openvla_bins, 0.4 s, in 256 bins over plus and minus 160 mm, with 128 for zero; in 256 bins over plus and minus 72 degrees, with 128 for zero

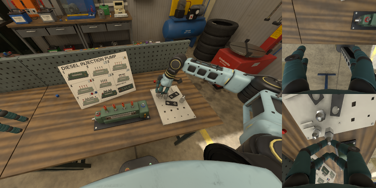R 120 -20 615, -25 60 76, -2 78 -62, 6, tips 18 -11 131, 19 12 131, -19 8 129, -19 -4 128. L -445 106 285, 0 62 78, 98 -17 14, 112, tips 19 66 131, 19 -66 131, -19 -66 131, -19 66 131. Base. Head -13 52. Camera 595, 0 -62 -78

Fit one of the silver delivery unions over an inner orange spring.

90 118 80 128 111 106 0 128 128 128 128 128 128 128 128 128 128 128 128 128 128 128 128 128 128 255 128 128 128 128 128 128 128 128 128 128 128 128 128 128 128 128 128
